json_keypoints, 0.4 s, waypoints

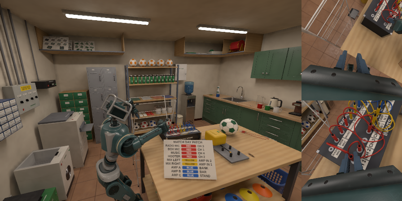R 661 13 153, 67 22 -70, 31 -95 0, 12. L 390 243 315, 43 -1 -90, -1 -100 1, 30. Base. Camera -298 -1022 862, 56 80 -23, 82 -57 -1
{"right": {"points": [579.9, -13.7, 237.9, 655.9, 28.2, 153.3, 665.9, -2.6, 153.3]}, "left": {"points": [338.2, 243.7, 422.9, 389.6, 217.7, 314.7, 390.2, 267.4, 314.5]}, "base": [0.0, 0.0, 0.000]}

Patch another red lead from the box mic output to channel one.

{"right": {"points": [580.0, -14.3, 229.2, 657.6, 22.3, 144.6, 664.1, 2.4, 144.6]}, "left": {"points": [337.5, 242.9, 422.6, 389.7, 217.4, 314.7, 390.3, 267.1, 314.6]}, "base": [-0.3, 0.1, 0.000]}
